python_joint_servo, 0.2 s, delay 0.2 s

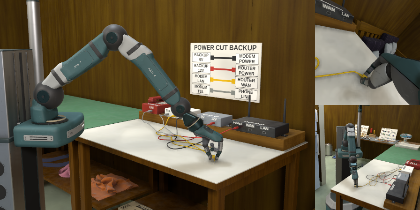R joints -1 45 98 -3 16, 699 30 16, 7 16 -98, 98 -21 3, 1, tips 16 35 125, 16 57 126, 7 45 64. Torso joints 575. Base. Camera 630 -1314 453, -11 98 -17, 99 11 -1
arm.servo_j([-0.009, 0.782, 1.706, -0.046, 0.276])
arm.gripper.move(0.001)
arm.move_thumb(0.016, 0.035, 0.125)
arm.move_index(0.016, 0.057, 0.126)
arm.move_middle(0.007, 0.045, 0.064)
torso.move(0.575)
base.move(0.000, 0.000, 0.000)

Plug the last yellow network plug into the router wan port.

arm.servo_j([-0.010, 0.784, 1.703, -0.045, 0.276])
arm.gripper.move(0.000)
arm.move_thumb(0.017, 0.041, 0.123)
arm.move_index(0.017, 0.051, 0.124)
arm.move_middle(0.007, 0.044, 0.067)
